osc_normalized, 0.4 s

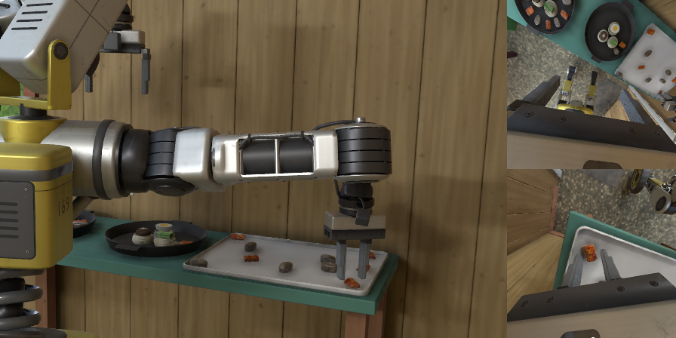R 276 -538 32, 1 0 -100, -29 96 0, 33. L 402 -31 372, 0 0 -100, 0 -100 0, 110. Base. Camera -944 -415 422, 99 6 -16, 7 -100 3

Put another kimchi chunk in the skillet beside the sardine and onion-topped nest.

[-0.002, -0.003, -0.068, 0.001, 0.003, -0.014, 0.53, 0.000, 0.000, 0.000, 0.000, 0.000, 0.000, -1.00, 0.000, 0.000, 0.000]
